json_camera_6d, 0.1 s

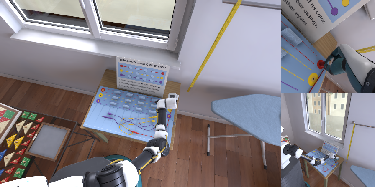R 252 69 1196, 23 49 84, 14 -87 47, 0, tips 15 38 123, 16 53 125, 7 44 68, -10 41 60, -22 40 55. Base. Camera 1118, -1 -48 -88
{"arm": {"position": [0.252, 0.069, 1.196], "rotation": [-0.962, -0.010, 0.273, 0.142, -0.873, 0.467], "gripper": 0.000, "thumb": [0.015, 0.038, 0.123], "index": [0.016, 0.053, 0.125], "middle": [0.007, 0.044, 0.068], "ring": [-0.010, 0.041, 0.060], "little": [-0.022, 0.040, 0.055]}, "base": [0.000, 0.000, 0.000]}

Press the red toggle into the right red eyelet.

{"arm": {"position": [0.252, 0.077, 1.202], "rotation": [-0.962, -0.011, 0.271, 0.145, -0.866, 0.478], "gripper": 0.000, "thumb": [0.016, 0.043, 0.122], "index": [0.017, 0.048, 0.123], "middle": [0.007, 0.044, 0.068], "ring": [-0.010, 0.041, 0.060], "little": [-0.021, 0.040, 0.055]}, "base": [0.000, 0.000, -0.001]}
